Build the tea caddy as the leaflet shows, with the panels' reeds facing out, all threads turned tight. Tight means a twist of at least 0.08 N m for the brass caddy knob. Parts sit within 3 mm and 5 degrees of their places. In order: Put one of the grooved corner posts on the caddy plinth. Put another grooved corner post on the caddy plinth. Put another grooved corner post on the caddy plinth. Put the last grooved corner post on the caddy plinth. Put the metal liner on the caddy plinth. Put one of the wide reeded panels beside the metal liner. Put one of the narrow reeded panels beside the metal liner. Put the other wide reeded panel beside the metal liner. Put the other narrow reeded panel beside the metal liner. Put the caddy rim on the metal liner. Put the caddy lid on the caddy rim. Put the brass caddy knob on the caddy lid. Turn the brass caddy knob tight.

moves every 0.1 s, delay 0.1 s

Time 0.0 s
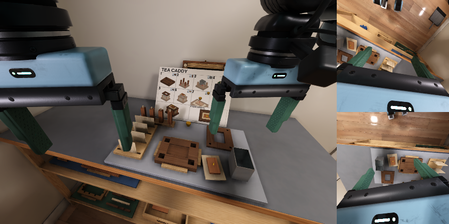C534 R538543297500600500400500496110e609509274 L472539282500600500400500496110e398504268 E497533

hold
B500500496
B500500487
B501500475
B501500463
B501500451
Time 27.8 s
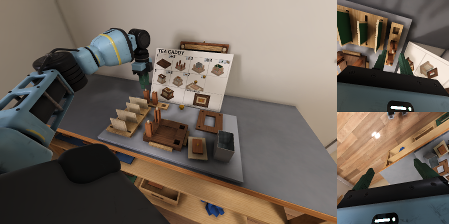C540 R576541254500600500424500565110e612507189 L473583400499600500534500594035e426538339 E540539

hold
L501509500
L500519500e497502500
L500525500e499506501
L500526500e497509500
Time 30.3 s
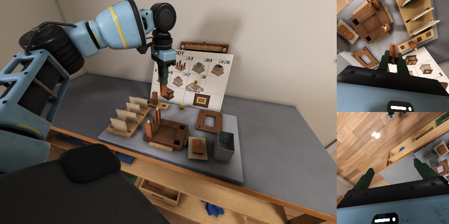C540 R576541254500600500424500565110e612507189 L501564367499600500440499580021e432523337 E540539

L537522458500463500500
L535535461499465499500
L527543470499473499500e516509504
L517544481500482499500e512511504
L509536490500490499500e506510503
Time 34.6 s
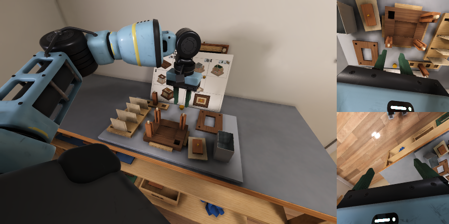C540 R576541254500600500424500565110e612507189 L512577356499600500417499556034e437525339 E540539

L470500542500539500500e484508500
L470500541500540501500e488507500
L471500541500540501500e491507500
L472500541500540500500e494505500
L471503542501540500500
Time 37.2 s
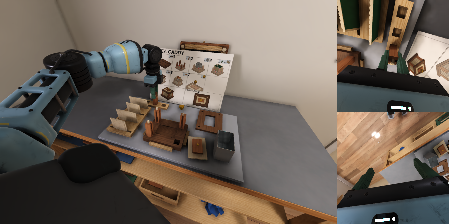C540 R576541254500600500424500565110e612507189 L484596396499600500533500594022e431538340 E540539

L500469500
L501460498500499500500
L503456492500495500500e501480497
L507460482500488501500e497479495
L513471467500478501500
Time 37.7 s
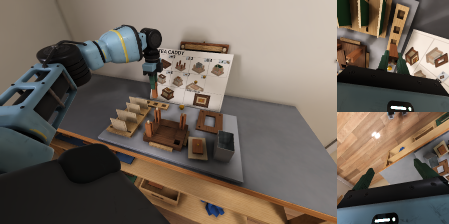C540 R576541254500600500424500565110e612507188 L486577393499600500527500596022e431529339 E540539

L518482455500471500500
L519492450500467500500
L520498448499465500500
L521501447499465499500e496495498
L521501446499464499500e499489497
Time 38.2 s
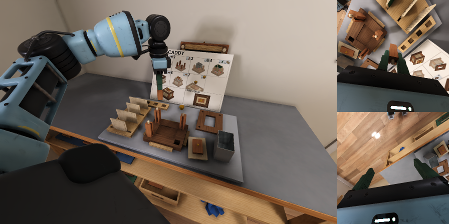C540 R576541254500600500424500565110e612507189 L495570368499600501470499595022e426527337 E540539

L521501446499464499500e503487497
L522501445499464500500
L521505447499465500500
L521512449500466499500
L517525457500472499500
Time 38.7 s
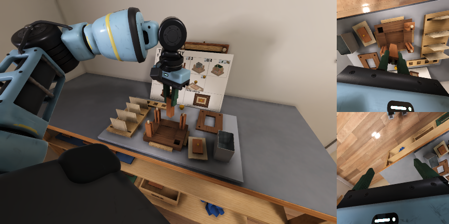C540 R576541254500600500424500565110e612507189 L506572339499600500417499556022e431521337 E540539

L511539471499481500500e513506504
L506541485499489500500e507508504
L502531494
L501517499
L500507500
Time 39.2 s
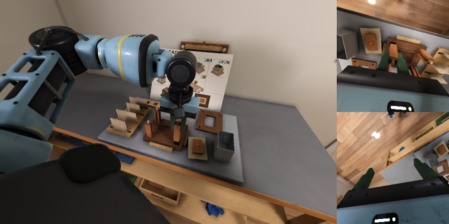C540 R576541254500600500424500565110e612507189 L510589327499600500406499534022e435525338 E540539

hold
hold
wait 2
L500501501
L500503501
L500505500
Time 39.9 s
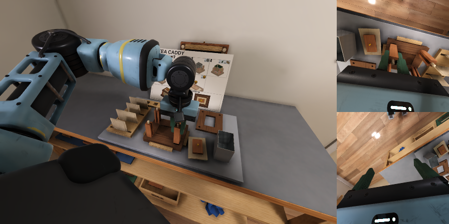C540 R576541254500600500424500565110e612507189 L510590327499600500406499534022e435525339 E540539

L500506500
L500506500
L500506500
L500506500
L500505500
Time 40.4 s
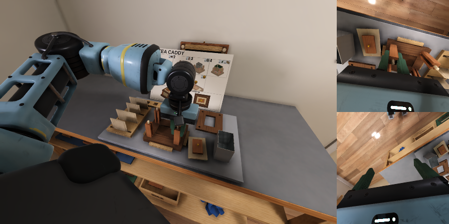C540 R576541254500600500424500565110e612507189 L511593327499600500406500534022e435527339 E540539

L500505500
L500505500
L500504500
hold
hold
L500500500
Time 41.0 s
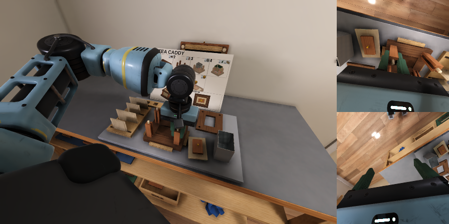C540 R576541254500600500424500565110e612507189 L510595327499600500406499534022e436528339 E540539

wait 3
L500500500500500500512
L500501500
hold
hold
L500497500
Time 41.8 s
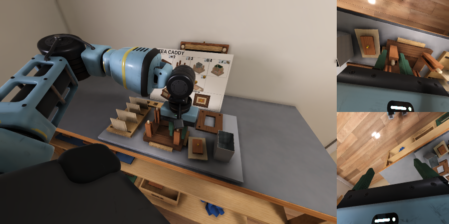C540 R576541254500600500424500565110e612507189 L510595327499600500406499534034e436528339 E540539

L500489500
L502478500500500500540
L509466499
L521462497
L535469494e535481496
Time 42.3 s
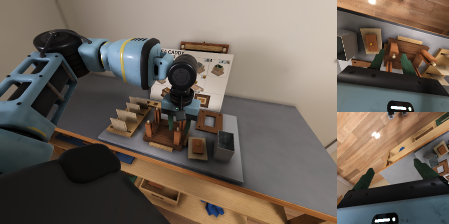C540 R576541254500600500424500565110e613507189 L514584327500600500406500534061e439522338 E540539

L548483492e547484495
L557499491e556494494
L559514491e558505493
L555526492e555511491
L545529493e544514491
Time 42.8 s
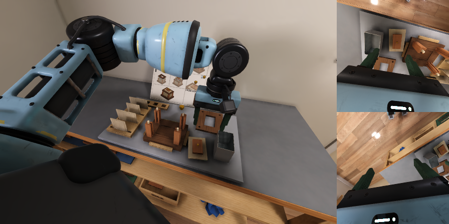C540 R576541254500600500424500565110e612507189 L541582322499600500406499534074e469521334 E540539

L531524495e530513493
L518515498e516509496
L507507500e505505499
hold
hold
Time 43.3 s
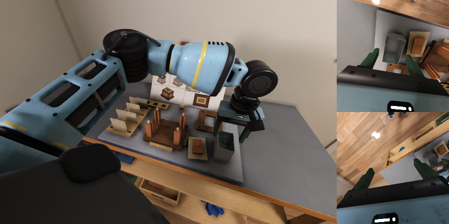C540 R576541254500600500424500565110e612507189 L553590320499600500406499534074e478525332 E540539

hold
L500506500
L500513500500501500500
L500519500
L500521501
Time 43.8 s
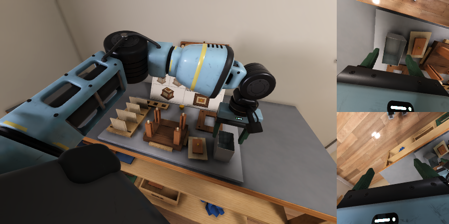C540 R576541254500600500424500565110e612507189 L553594320499600500406499535074e478527332 E540539

L499517500
L500510500500500500477e501502500
L500504500
L500501500
hold
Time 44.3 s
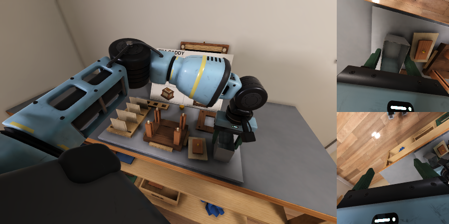C540 R576541254500600500424500565110e612507189 L553601320499600500406499535054e479530333 E540539

L500499500
L500490500
L499478500500501500496
L493462503500506499500
L485451506500513500500e481477501
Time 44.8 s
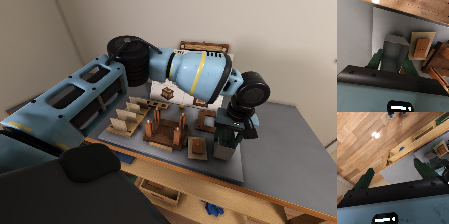C540 R576541254500600500424500565110e612507189 L552594320499600500407499537054e476526333 E540539

L471446512500524500500e469477504
L458448517500535501500e457482507
L448459521499542501500e449491509
L444471523499547501500e445500509
L442486524500549501500e444507507
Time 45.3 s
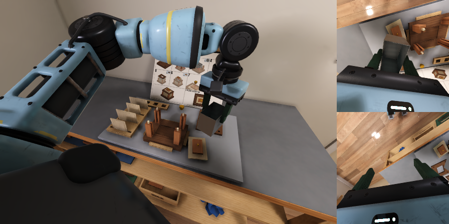C540 R576541254500600500424499565110e612507189 L532568329500600500443500582054e453518337 E540539

L442496524500549501500e444514505
L446500522500545501500e449517502
L453502519500540501500e455513498
L466508514500529501500
L480515509500518500500
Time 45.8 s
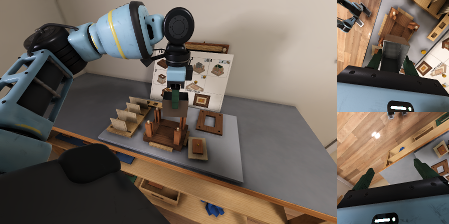C540 R576541254500600500424500565110e613507188 L504566341500600500522500597054e428525337 E540539

L491529504500509500500
L497540501
L500545500
L500543500
L500533499e499509501
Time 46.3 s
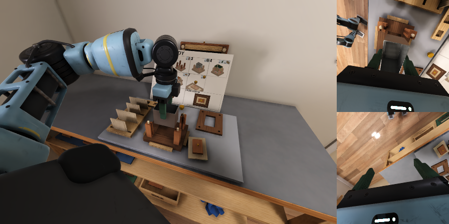C540 R576541254500600500424500565110e612507189 L500585342500600500534500594054e424535338 E540539

L500520499
L500509500
L500503500
hold
hold
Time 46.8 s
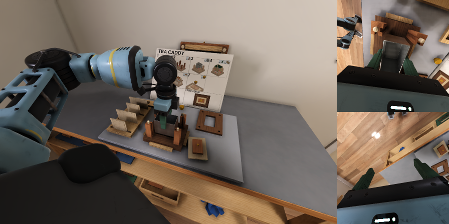C540 R576541254500600500424500565110e612507189 L500593342500600500534500594054e423536339 E540539

hold
L500500500
L500502500
L500505500
L500506500
L500505500
L500503500
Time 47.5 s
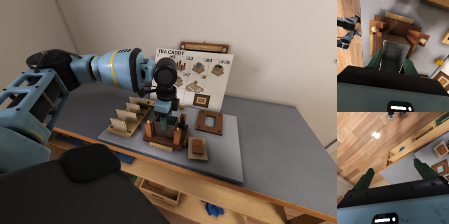C540 R576541254500600500424500565110e612507189 L500596342500600500534500594054e424537339 E540539

hold
hold
L500500500500500500512
hold
hold
hold
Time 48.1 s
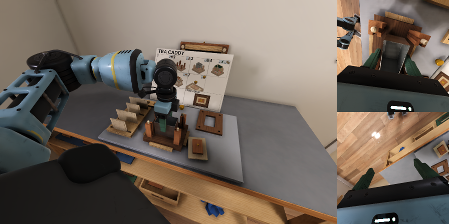C540 R576541254500600500424500565110e612507189 L500596342500600500534500594066e424537339 E540539

L500499500
L500494500
L500488500
L500478500
L500469500500500500460
L493472502500500500460
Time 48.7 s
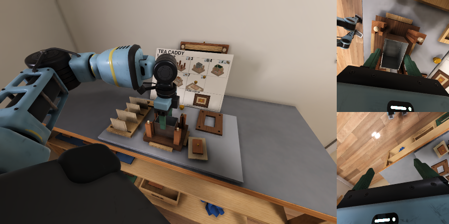C540 R576541254500600500424500565110e612507189 L500589342500600500534500594063e424534338 E540539

L483482507500500500466
L467492514e473502491
L452497519e460505485
L442500522
L439501524
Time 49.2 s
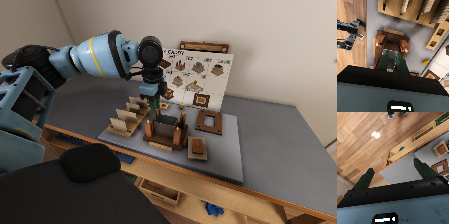C540 R576541254500600500424500565110e612507189 L484581349500600500534500594022e406536332 E540539

L440507524
L445515522
L459519516
L474518510500500501500
L488512505
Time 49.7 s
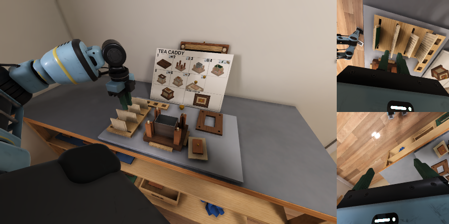C540 R576541254500600500424500565110e613507189 L456588361500600500534500594022e390544322 E540539

hold
hold
hold
L501504500
L501509500
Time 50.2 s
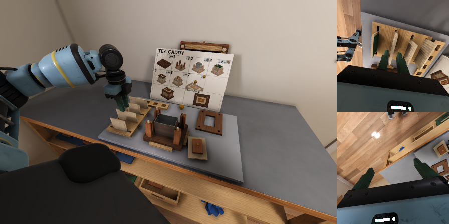C540 R576541254500600500424500565110e612507189 L454590361499600500534500594022e389544321 E540539

L501513500
L500514500
L500512500
L500508499500500500478
hold
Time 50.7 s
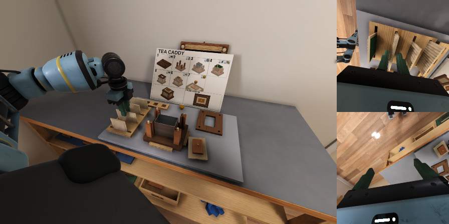C540 R576541254500600500424500565110e612507189 L454597361499600500534500594021e389545321 E540539

hold
hold
L500498500
L500490500
L500478500
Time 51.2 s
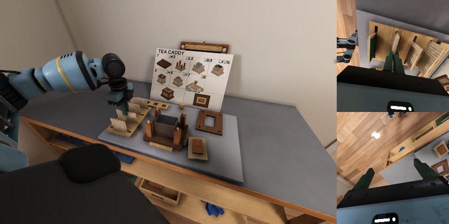C540 R576541254500600500424500565110e612507189 L454595361499600500534500594005e389545321 E540539

L500463500
L501451500
L508447495
L517449489e516483511
L532459479e522479514
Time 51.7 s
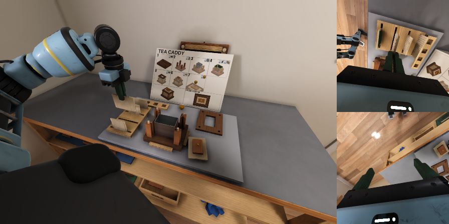C540 R576541254500600500424500565110e613507189 L458571359499600500534500594005e394540325 E540539

L545472470e527479516
L553487465e532480517
L557496463
L555500464
L550503467
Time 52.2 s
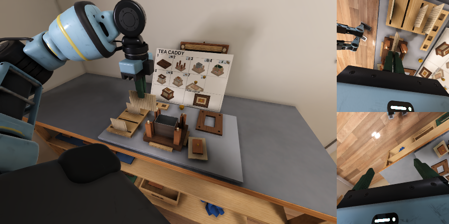C540 R576541254500600500424500565110e612507189 L486563340499600500533500594005e413529334 E540539

L538509475
L523515484e517497505
L510518493e505501502
L503517499
L500511501
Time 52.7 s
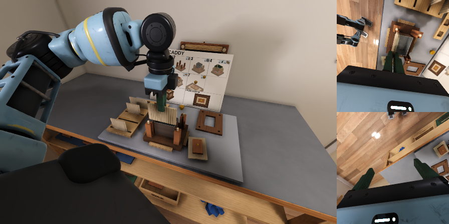C540 R576541254500600500424500565110e612507189 L497570332499600500534500594005e422528337 E540539

hold
L500500500
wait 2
L500501500
L500502500
L500504500
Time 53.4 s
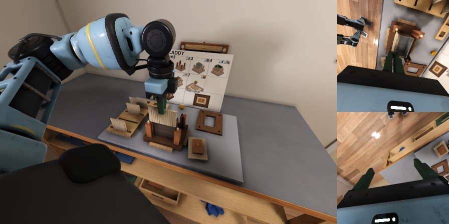C540 R576541254500600500424500565110e612507189 L497571332499600500534500594005e422528337 E540539

L500505500
L500505499
L500505499
L500506500
L500506500
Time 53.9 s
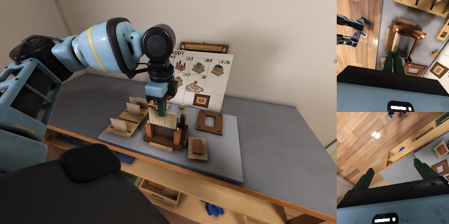C540 R576541254500600500424500565110e612507189 L497574332499600500534500594005e421530337 E540539

L500506500
L500505500
L500503500
hold
hold
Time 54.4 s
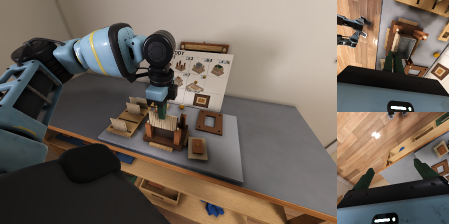C540 R576541254500600500424500565110e612507189 L497576332499600500534500594005e421530337 E540539

L500501500
L500506501
L500513500
L500520500
L500523500
L500523500
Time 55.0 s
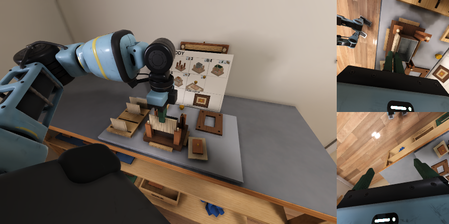C540 R576541254500600500424500565110e612507189 L497583332499600500534501594005e421534338 E540539

L500521500e497504500
L500516500
L500509500
L500505500
L500502500
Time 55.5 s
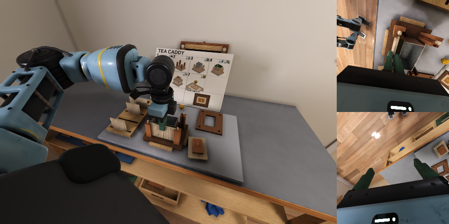C540 R576541254500600500424500565110e612507189 L497591332500600500534501594005e420535338 E540539

hold
hold
L500500500500500500510
L500500500500500500505
hold
hold
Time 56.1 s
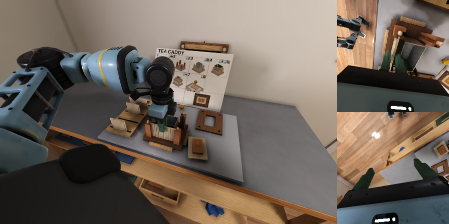C540 R576541254500600500424500565110e612507189 L497591332500600500534501594010e420535338 E540539

L500495500
L500485499
L500478499
L500477500
L496482502500500500513
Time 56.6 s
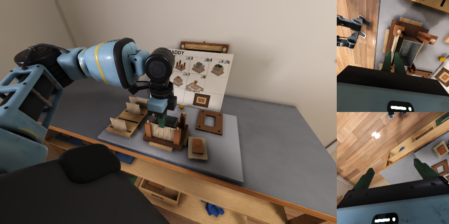C540 R576541254500600500424500565110e612507189 L497583332500600500534500594010e421533337 E540539

L488491504
L473498508
L456500514
L443500517
L437500519
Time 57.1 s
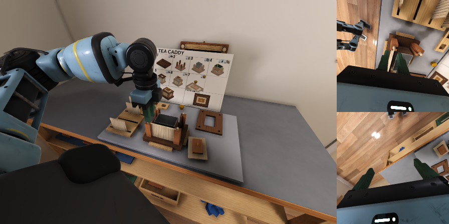C540 R576541254500600500424500565110e612507188 L479581338500600500534500594023e403537330 E540539

L437505519
L441512518
L451518515
L466519510
L482514506
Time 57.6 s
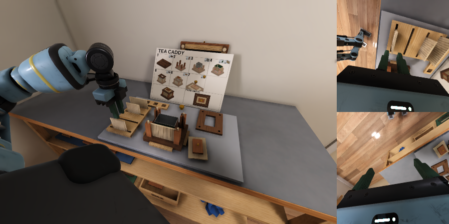C540 R576541254500600500424500565110e612507189 L451587347500600500534500594023e383546314 E540539

L494507502
hold
L500500500
hold
L500502500
L501507500
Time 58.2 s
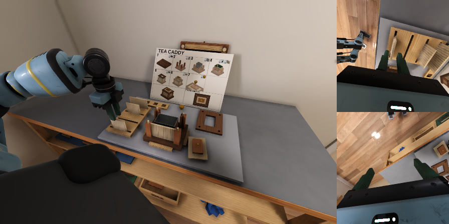C540 R576541254500600500424500565110e612507189 L449589347499600500534500594023e381547313 E540539

L501511500
L500514500
L500513500
L500510500
L500505500500500500478
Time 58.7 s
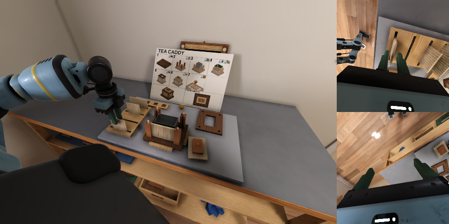C540 R576541254500600500424500565110e612507189 L449596347499600500534500594023e381547313 E540539

L500502500
hold
hold
L500495500
L500485500
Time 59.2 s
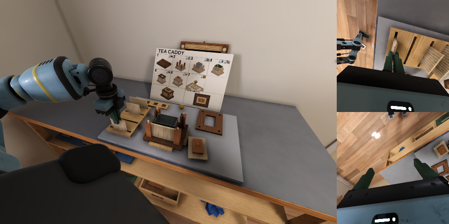C540 R576541254500600500424500565110e612507189 L449595347499600500534500594005e381547313 E540539

L500470500
L500456500
L505449499500497500500
L513447498500491500500
L528454497500481500500e527481524
